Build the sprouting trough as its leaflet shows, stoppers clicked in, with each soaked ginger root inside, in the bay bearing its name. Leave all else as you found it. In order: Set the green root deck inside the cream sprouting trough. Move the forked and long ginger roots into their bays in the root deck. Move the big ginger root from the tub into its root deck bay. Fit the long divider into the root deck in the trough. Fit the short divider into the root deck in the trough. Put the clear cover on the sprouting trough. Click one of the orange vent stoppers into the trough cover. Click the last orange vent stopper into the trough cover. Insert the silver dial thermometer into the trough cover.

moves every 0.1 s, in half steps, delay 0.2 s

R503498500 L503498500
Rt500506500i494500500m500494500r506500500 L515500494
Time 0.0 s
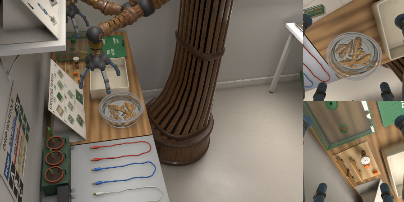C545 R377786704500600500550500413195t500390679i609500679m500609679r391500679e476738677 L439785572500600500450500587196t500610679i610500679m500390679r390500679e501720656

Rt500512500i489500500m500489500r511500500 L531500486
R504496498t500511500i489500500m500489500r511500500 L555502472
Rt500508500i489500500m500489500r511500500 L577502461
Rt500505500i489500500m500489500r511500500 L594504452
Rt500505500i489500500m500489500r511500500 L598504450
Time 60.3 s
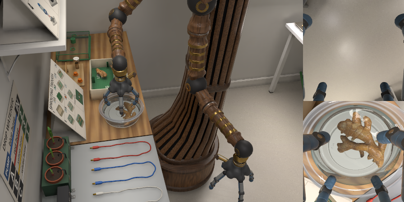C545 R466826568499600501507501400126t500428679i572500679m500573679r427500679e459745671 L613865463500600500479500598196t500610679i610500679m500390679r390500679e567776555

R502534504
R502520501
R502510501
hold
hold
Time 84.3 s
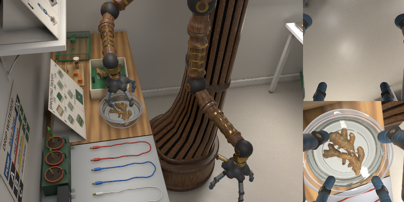C545 R469816570519597513560499420129t500425679i574500678m500574679r425500679e449733664 L613864463500600500479500598196t500610679i610500679m500390679r390500679e567776555

R507546498e514512488
R504558501e514512486
R502558501e516514490
R502546501
R500532503
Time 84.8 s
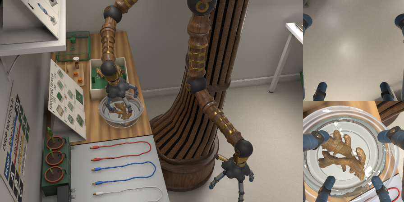C545 R470828569524596514550500413129t500425679i574500678m500574679r425500679e454738661 L613865463500600500479500598196t500610679i610500679m500390679r390500679e567776555

R500524503
R503520502
R503516502
R502514501
hold
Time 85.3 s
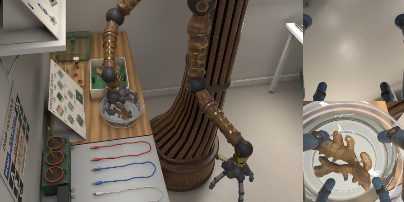C545 R470836569523596513550500414129t500425679i574500678m500574679r425500679e456740660 L613864463500600500479500598196t500610679i610500679m500390679r390500679e567776555

R500502503
hold
hold
R502498501
R498500499500502503500
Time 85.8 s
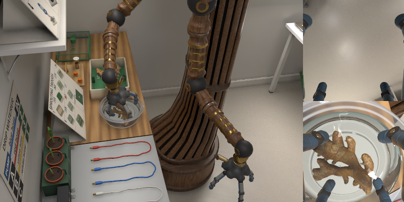C545 R470838569523596513550500414129t500425679i574500678m500574679r425500679e456740660 L613864463500600500479500598196t500610679i610500679m500390679r390500679e567776555

R496502499499504504500
R494502498499502504500
R496502499496500505500
R497504500495500506500
R497506500495500509500
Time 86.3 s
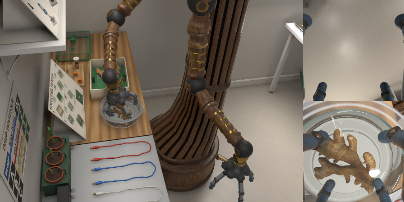C545 R469838568520597512549501413129t500425679i574500678m500574679r425500679e457740660 L613864463500600500479500598196t500610679i610500679m500390679r390500679e567776555

R499508502494500511500
R500508503494500511500
R500508503494500511500
R500508503494500511500t500501500
R503508502494500511500
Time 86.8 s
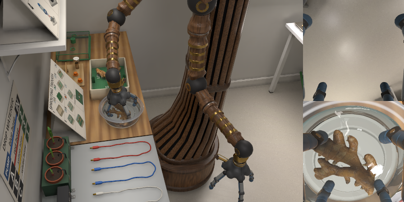C545 R468840568513599508549500413131t500425679i574500678m501575678r425500679e457741662 L613865463500600500479500598196t500610679i610500679m500390679r390500679e567776555

R503506502494500508500e498500509
R503504502496500505500
hold
hold
hold
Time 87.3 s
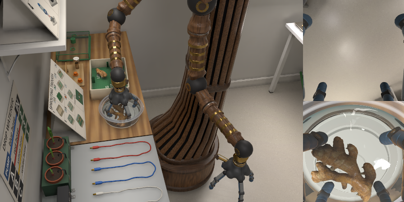C545 R467842568504600503549500413130t500425679i574500678m500575679r425500679e457742665 L613864463500600500479500598196t500610679i610500679m500390679r390500679e567776555

Rt500505500i495500500m500495500r505501500
hold
Rt500505500i495500500m500495500r505500500
Rt500499500i495500500m500499500r505500500
Rt500499500i495500500r505500500
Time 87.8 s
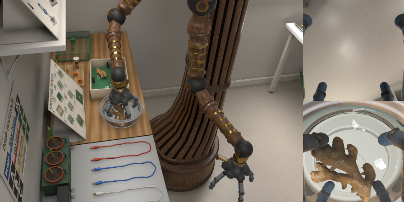C545 R468842568504600503549500413124t500428679i571500678m500572679r428500678e457742665 L613864463500600500479500598196t500610679i610500679m500390679r390500679e567776555

Rr505500500
Rt500506500i494500500m500492500r507500500
R500498503t500513499i486500498m500483498r514500498
Rt500518497i479500496m500475496r522500496
Rt500519497i482500496m499475496r522500496
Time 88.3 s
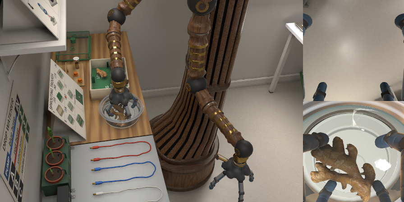C545 R468842568505600503549500413122t500429679i563500678m501570679r434500679e457742665 L613864463500600500479500598196t500610679i610500679m500390679r390500679e567776555

Rt500519497i489500498m497475496r521499496
Ri497500500m495476497r519498497
Rt500516498i502500501m495479497r516498497
Rt500514499i506500502m495482498r513498498
Rt500512499i508500502m495485499r510498499
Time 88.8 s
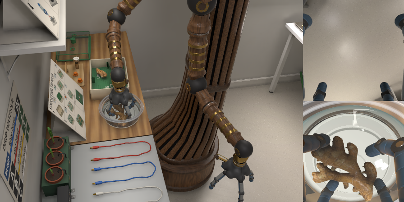C545 R468842568505600503549500413119t500430679i543500675m505569678r438502678e457742665 L613864463500600500479500598196t500610679i610500679m500390679r390500679e567776555

Ri507500502m495486499r509498499
Rt500511499
Rt500513499i501500500m495484498r511498498
Ri498500499m496482498r513498498
Rt500514498i497500499r514498498
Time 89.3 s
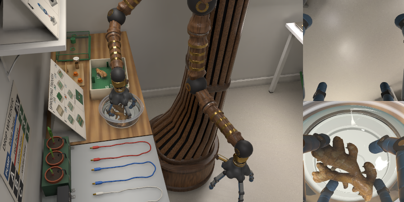C545 R468842568505600503549500413120t500430679i551500677m504569679r437502679e457742665 L613864463500600500479500598196t500610679i610500679m500390679r390500679e567776555

hold
hold
Rt500518497i494500498m496476496r519498496
Rt500520497i492500498m496473495r522498495
Ri493500498
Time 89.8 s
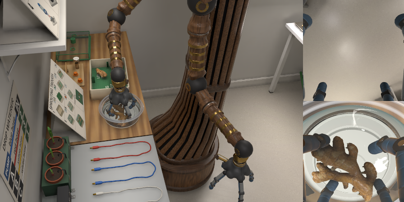C545 R467842568505600503549500413119t500430679i549500676m504569679r437502679e457742665 L613864463500600500479500598196t500610679i610500679m500390679r390500679e567776555

hold
Rt500520497i498500500
R502496504
R502494504
R502492504
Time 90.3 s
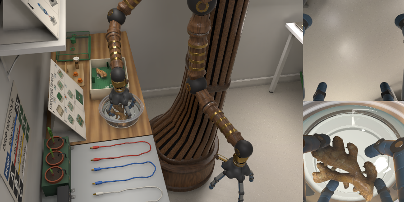C545 R468842568505600503549500413119t500431679i541500674m506569679r438503678e457742666 L613864463500600500479500598196t500610679i610500679m500390679r390500679e567776555

R503490502
R503486502
R502488504
hold
hold
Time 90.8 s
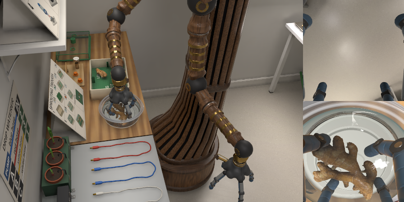C545 R468839568505600503549500413119t500431679i540500674m506569679r438503678e456741667 L613864463500600500479500598196t500610679i610500679m500390679r390500679e567776555

hold
R502486501
R502474501
R500470503
R500470503
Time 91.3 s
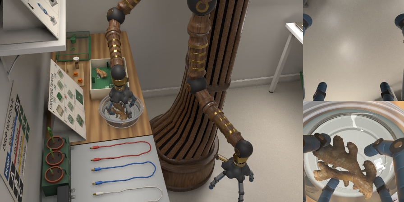C545 R468838568505600503549500413119t500431679i540500674m506569679r438503678e456741667 L613865463500600500479500598196t500610679i610500679m500390679r390500679e567776555

R502468501
R502468501
R502470501
R502470501
R502474501
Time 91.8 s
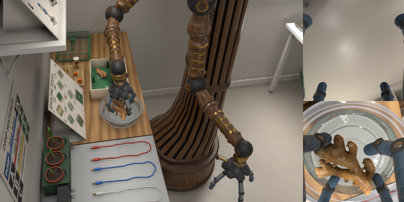C545 R468830568505600503549500413119t500431679i540500674m506569679r438503678e454739668 L613864463500600500479500598196t500610679i610500679m500390679r390500679e567776555

R502482501
R500488503
R500488503e492492497
R500488503e492492497
R503488502e495494496
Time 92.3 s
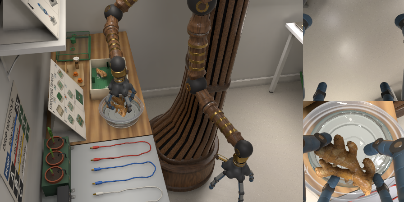C545 R468824568505600503549500413119t500431679i540500674m506569679r438503678e452737668 L613864463500600500479500598196t500610679i610500679m500390679r390500679e567776555

R503488502
R502488501
R502488501
R502488501
R500488503
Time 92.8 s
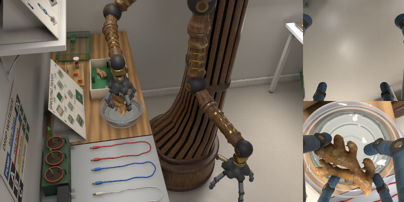C545 R468821568505600503549500413119t500431679i540500674m506569679r438503678e451736668 L613864463500600500479500598196t500610679i610500679m500390679r390500679e567776555

R500490503
hold
R503496502
hold
hold
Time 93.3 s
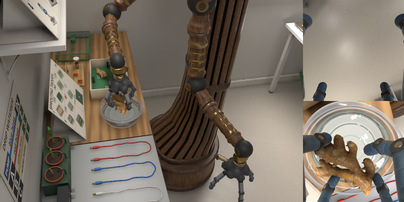C545 R468819568505600503549500413119t500431679i540500674m506569679r438503678e450736668 L613864463500600500479500598196t500610679i610500679m500390679r390500679e567776555

hold
hold
hold
hold
hold
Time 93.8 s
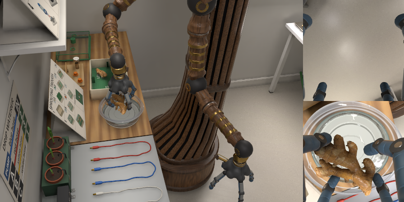C545 R468819568505600503549500413119t500431679i540500674m506569679r438503678e450736668 L613864463500600500479500598196t500610679i610500679m500390679r390500679e567776555

hold
hold
hold
R497482510499492502500
R493468522499484502500
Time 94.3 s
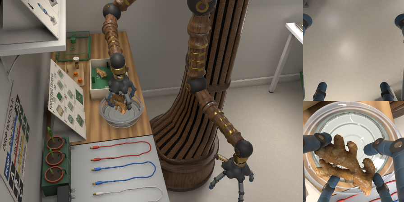C545 R468819568505600503549500413119t500431679i540500674m506569679r438503678e450736668 L613864463500600500479500598196t500610679i610500679m500390679r390500679e567776555

R486462540499476502500
R479462555497470500500
R473464566497466500500
R474470569499466502500e472462562
R475476570499466502500e473460563
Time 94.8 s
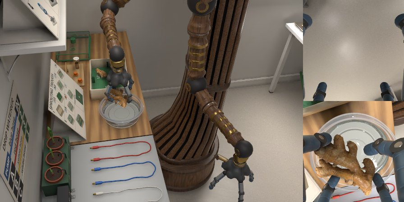C545 R464811578503600502566500425118t500431679i540500674m506569679r438503678e445729681 L613865463500600500479500598196t500610679i610500679m500390679r390500679e567776555

R474480571499466502500e479462568
R474482571498466499500e484462569
R471484572498466499500
R470488573499466502500
R472492574499466502500
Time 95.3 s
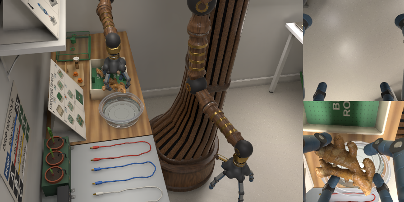C545 R457806595501600500585499448118t500431679i540500674m506569679r438503678e440721696 L613864463500600500479500598196t500610679i610500679m500390679r390500679e568776555

R473494573498466499500
R473498573498468499500
R471506572497468500500
R474514569497468500500
R480524558498470499500
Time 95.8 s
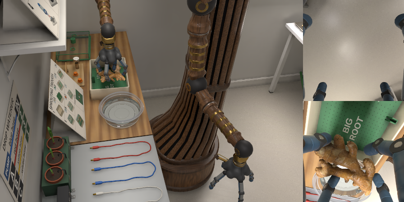C545 R448805616501600498598499481118t500431679i540500674m506569679r438503678e440708720 L613864463500600500479500598196t500610679i610500679m500390679r390500679e568776555

R484532543498474499500
R491528524498482499500
R497518510500490500500
R500510503500496500500
hold
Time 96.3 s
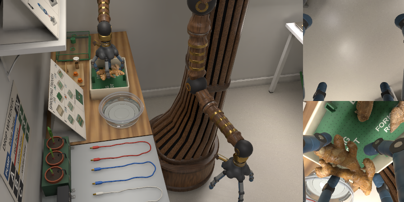C545 R444812628503600497600498505118t500431679i540500674m506569679r438503678e441705727 L613864463500600500479500598196t500610679i610500679m500390679r390500679e568776555

hold
R503496502
R502500501499500502500
R500516500500498503500
R500534497
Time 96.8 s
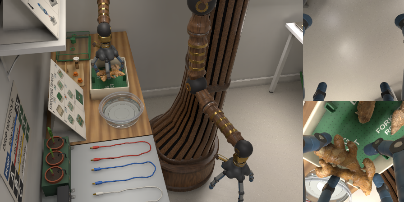C545 R444813628502600497600498507118t500431679i540500674m506569679r438503678e442705727 L613864463500600500479500598196t500610679i610500679m500390679r390500679e568776555

R500546497502498501500
R501552498
R502552501499500502500
R502550504
R503538502
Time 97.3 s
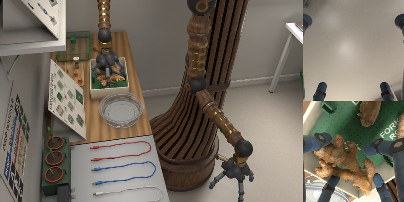C545 R443825627501600498600499508118t500431679i540500674m506569679r438503678e443712723 L613864463500600500479500598196t500610679i610500679m500390679r390500679e568776555

R502524501
R502510501
R502502501
hold
hold
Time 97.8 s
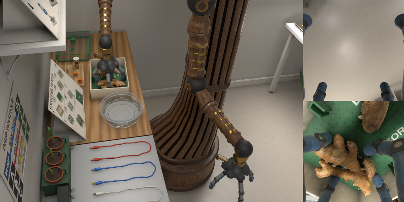C545 R443833627501600498600499508118t500431679i540500674m506569679r438503678e444716722 L613864463500600500479500598196t500610679i610500679m500390679r390500679e568776555

hold
R502502501
R500506500
R500508500
R502508501
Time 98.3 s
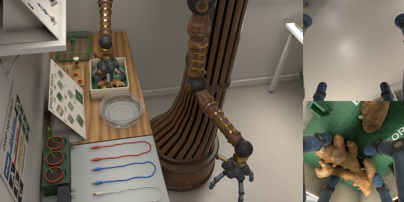C545 R443834627501600498600499508118t500431679i540500674m506569679r438503678e444716722 L613864463500600500479500598196t500610679i610500679m500390679r390500679e568776555

R503508502
R502506501
R502506501
R502504501
R502502501
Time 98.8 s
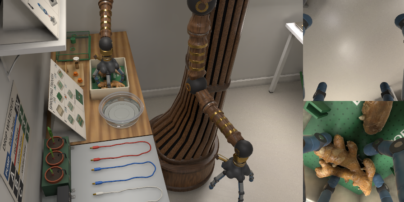C545 R443836627501600498600499508118t500431679i540500674m506569679r438503678e445717721 L613864463500600500479500598196t500610679i610500679m500390679r390500679e568776555

hold
hold
R502500501500500500500t500512499m496483498r513498498
Rt500502500m499497500r502500500
Rt500499500i501500500m500501500r499500500
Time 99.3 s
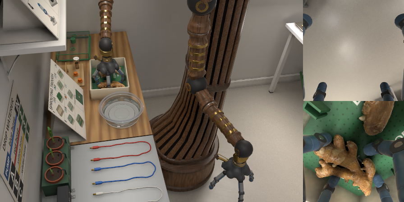C545 R443837627501600498600499508118t500431679i540500674m506569679r438503678e445718721 L613864463500600500479500598196t500610679i610500679m500390679r390500679e568776555

Rt500499500i502500500m500501500r499500500
Rt500498500i503500500m500502500r498500500
Rt500498500i503500500m500502500r497500500
Rt500493500i513500502m498507500r490499500
Rt500493500i521500503m496506500r490498500
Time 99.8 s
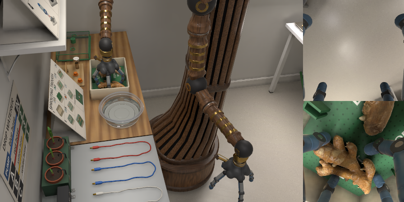C545 R443837627501600498600499508124t500428679i543500675m506571679r436503679e445718721 L613864463500600500479500598196t500610679i610500679m500390679r390500679e568776555

Rt500497500i526500503m495503500r493498500
Rt500501500i520500502m496499500r497498500
Rt500504500m498498500
Rm499498500
hold
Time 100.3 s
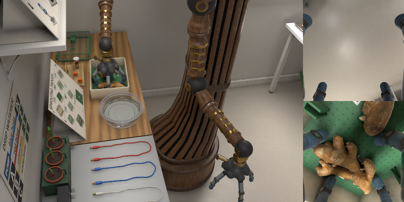C545 R443837627501600498600499508135t500422679i569500678m501576679r426501679e445718721 L613864463500600500479500598196t500610679i610500679m500390679r390500679e568776555

Ri501500500
hold
R502492501
R502474501
R502454501
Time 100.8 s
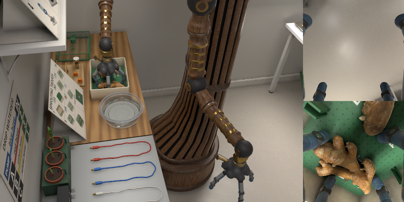C545 R443837627501600498600499508130t500425679i573500678m501575679r426500679e445718721 L613864463500600500479500598196t500610679i610500679m500390679r390500679e568776555

R500438503
R499428507500502500500t500504500i495500500m500495500r505500500
R498430516500504500500t500510500i490500500m500490500r510500500e489456524
R492440529499508502500t500512500i488500500m500488500r512500500
R483454550499510502500t500512500i488500500m500488500r512500500
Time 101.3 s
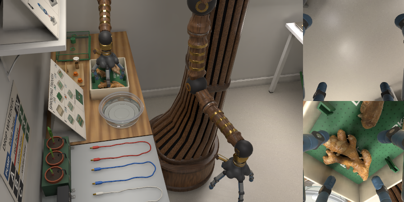C545 R443824628501600497600500507128t500426679i573500678m500574679r427500679e443711725 L613864463500600500479500598196t500610679i610500679m500390679r390500679e568776555

R474466569499512502500t500512500i488500500m500488500r512500500
R469476575499514502500t500512500i488500500m500488500r512500500
R466482575499514502500t500513500i488500500m500488500r512500500
R464486574499514502500t500513500i489500500m500488500r512500500
R460488570498514503500t500513500i489500500m500488500r512500500
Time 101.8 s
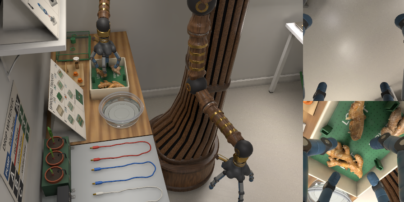C545 R436812644498600496600502496086t500448679i552500679m500554679r447500679e448699743 L613864464500600500479500598196t500610679i610500679m500390679r390500679e568776555

R454490568498514503500t500513500i488500500m500488500r512500500
R449492564498512503500t500513500i488500500m500488500r512500500
R443494559500512503500t500506500i488500500m500488500r513500500
R438496553500514503500t500506500i493500500m500489500r506500500
R431496542499514504500i495500500m500494500r506500500
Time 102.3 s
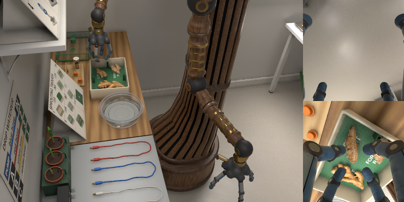C545 R425809661495600494599504484050t500467679i537500679m500537679r463500679e456694755 L613864464500600500479500598196t500610679i610500679m500390679r390500679e568776555

R428498533499514504500t500503499i497500499m500497499r504500499
R424502522499514504500i497500500m500498500
R423504510499514504500r501500500
R422504499499514504500
R422504489499512504500e470508461
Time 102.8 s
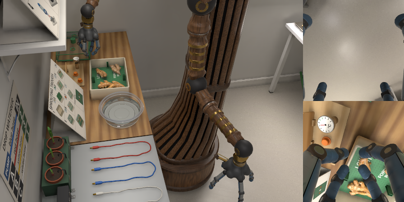C545 R403809672492599494595506470034t500474678i528500679m500527679r473500679e456693756 L613864464500600500479500598196t500610679i610500679m500390679r390500679e567776555

R422506482499512504500e466510453
R424508473501514506500e467516448
R428510466501514506500e466520443
R430510463499514507500e466520440
R433512459499514507500e468520437
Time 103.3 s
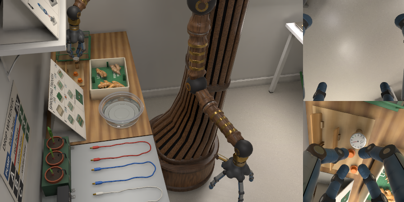C545 R381812668489599495590508458033t500473678i527500679m500526679r473500679e447697742 L613864464500600500479500598196t500610679i610500679m500390679r390500679e568776555

R437512458501512506500e469520432
R444514458499512504500e474520433
R455514464499510504500e479518440
R464514471501508506500e484514449
R476514479501506506500
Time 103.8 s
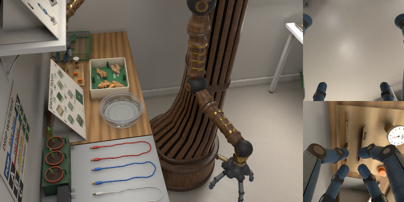C545 R363816657485599496584510447033t500473678i527500679m500526679r473500679e439702725 L613864463500600500479500598196t500610679i610500679m500390679r390500679e568776555

R487514487499504504500
R494510495
hold
hold
R503498502500502500500
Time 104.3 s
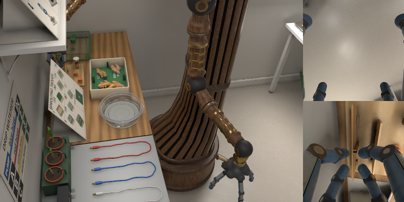C545 R357819652483598497582512444033t500473678i527500679m500526679r473500679e438705719 L613864463500600500479500598196t500610679i610500679m500390679r390500679e568776555

hold
R503498500
R500502500
R496514499501500498500
R493526499501500496500
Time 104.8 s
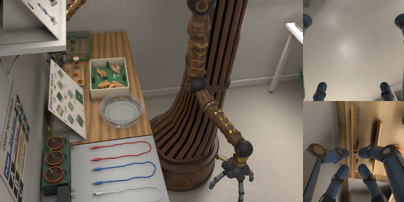C545 R357819653483598497581512443033t500473678i527500679m500526679r473500679e438705719 L613864463500600500479500598196t500610679i610500679m500390679r390500679e568776555

R491538498501500496500
R490540500501500496500
R497536500501500496500
R502526501
R502520501
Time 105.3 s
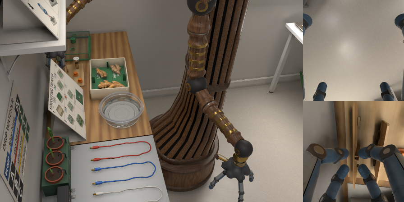C545 R355829652488599498582509443033t500473678i527500679m500526679r473500679e437711709 L613864463500600500479500598196t500610679i610500679m500390679r390500679e568776555

R502514501t500503501i495500500m500495500r505500500
R502504501501500498500t500504501m500494500
R500498500t500505500i495500500m500494500r506500500
R500498500501500496500t500506500i494500500m500494500r506500500
R500498500t500506500i494500500m500494500r506500500
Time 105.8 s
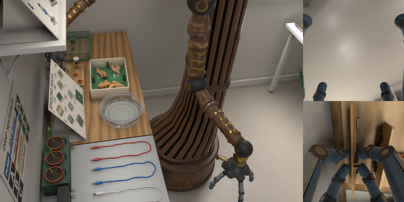C545 R355833652489599498582508443028t500476679i524500679m500523680r476500679e438713707 L613864463500600500479500598196t500610679i610500679m500390679r390500679e568776555

R499498502501500496500t500505499i494500499m500493499r506500499
R500498500501500496500t500502499i498500499m500497498r502500499
Rt500510494i484500491m500483490r515500491
Rt500521486i468500478m500468477r530500479
Rt500530479i456500465m500456464r541501467
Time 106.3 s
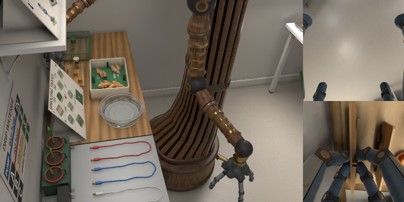C545 R354833652493600499582505444017t500482679i519500680m500518680r482500679e437713703 L613864463500600500479500598196t500610679i610500679m500390679r390500679e568776555

Ri456500465m501456464r535504472
Rt500524483i459504467m504458467r530504477
Rt500523483i460504468m505459467r533502473
Ri460505468
R502494501
